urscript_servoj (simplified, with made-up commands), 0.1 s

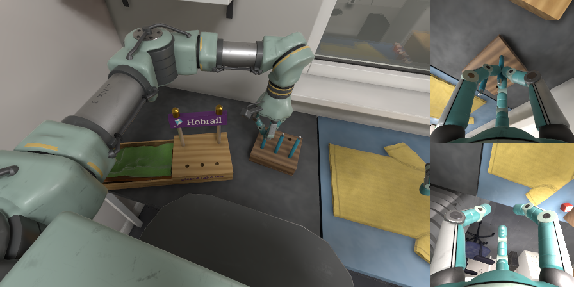R joints 126 66 -105 129 -107 117 -57, 347 -309 250, 0 0 -100, -17 -99 0, 44, tips 0 -30 147, 26 15 147, -26 15 147. L joints 91 13 -92 86 -122 106 115, 514 6 117, 0 0 -100, 25 97 0, 5, tips 0 7 146, 10 -6 146, -11 -6 146. Torso joints 291. Base. Head 19 52. Camera 97 23 559, 58 21 -79, 33 -94 0
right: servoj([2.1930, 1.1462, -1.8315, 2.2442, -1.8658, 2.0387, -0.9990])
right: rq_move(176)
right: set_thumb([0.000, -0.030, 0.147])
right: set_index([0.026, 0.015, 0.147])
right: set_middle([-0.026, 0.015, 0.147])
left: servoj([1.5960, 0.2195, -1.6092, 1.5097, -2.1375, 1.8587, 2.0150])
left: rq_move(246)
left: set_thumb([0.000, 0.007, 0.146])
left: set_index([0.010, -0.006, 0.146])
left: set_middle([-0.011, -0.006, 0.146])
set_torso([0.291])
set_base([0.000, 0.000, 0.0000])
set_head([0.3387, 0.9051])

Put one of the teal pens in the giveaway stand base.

left: servoj([1.6109, 0.2217, -1.6050, 1.5134, -2.1292, 1.8700, 2.0105])
left: rq_move(255)
left: set_thumb([0.000, -0.002, 0.140])
left: set_index([-0.003, 0.002, 0.139])
left: set_middle([0.002, 0.002, 0.138])
set_base([0.000, 0.000, -0.0002])
